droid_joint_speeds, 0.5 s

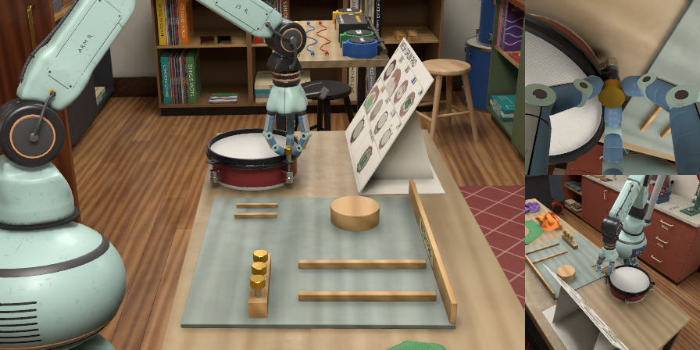R joints 62 31 90 10 54 119, 242 -482 953, 0 -2 -100, -99 11 0, 20, tips 0 -18 146, 15 9 145, -15 10 145. Torso joints 249. Base. Camera -1341 -509 1538, 92 5 -38, 4 -100 -3

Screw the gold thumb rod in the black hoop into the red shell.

[0.00, 0.00, -0.01, -0.01, 0.01, 1.46, 0.96, 0.000, 0.000, 0.000, 0.000, 0.000, 0.000, 0.000, 0.000, 0.000, 0.000, 0.000, 0.000, 0.000]
